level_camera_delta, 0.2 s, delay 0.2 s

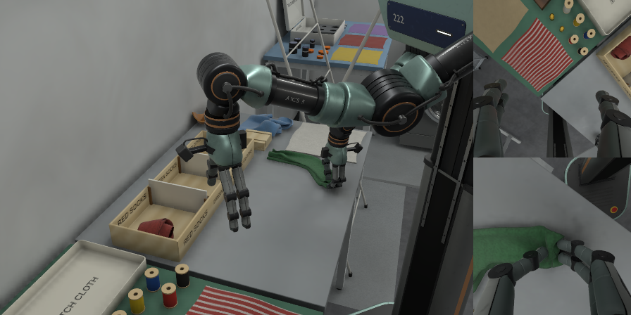R 286 783 1215, -3 99 12, 27 13 -95, 13, tips 0 -15 143, 12 15 145, -12 16 145. L -28 488 699, 0 100 0, -38 0 93, 126, tips 0 75 145, 12 -74 147, -12 -74 147. Base. Camera 800, -1 50 87, 100 1 0

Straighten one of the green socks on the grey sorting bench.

R499499503505500501493t500504500i500496500m500496500 L500500500500500500500 B500500500
